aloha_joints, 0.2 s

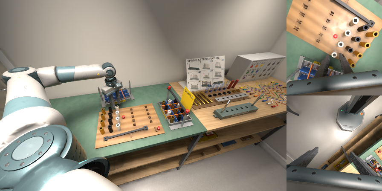R joints 123 56 -95 124 -62 98 -111, 444 -275 329, 0 0 -100, 0 100 0, 128. L joints 88 87 -94 115 -92 85 -62, 439 533 87, 0 0 -100, -100 1 0, 38. Torso joints 727. Base. Head 37 39. Camera 123 52 603, 62 47 -63, 60 -80 0
[1.537, 1.515, -1.634, 2.015, -1.613, 1.481, -1.081, 0.29, 2.148, 0.972, -1.658, 2.160, -1.082, 1.712, -1.932, 1.00, 0.727, 0.000, 0.000, 0.000, 0.644, 0.679]

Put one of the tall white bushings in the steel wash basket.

[1.503, 1.511, -1.654, 2.013, -1.639, 1.433, -1.077, 0.29, 2.148, 0.972, -1.658, 2.160, -1.082, 1.712, -1.932, 1.00, 0.727, 0.000, 0.000, 0.000, 0.644, 0.679]
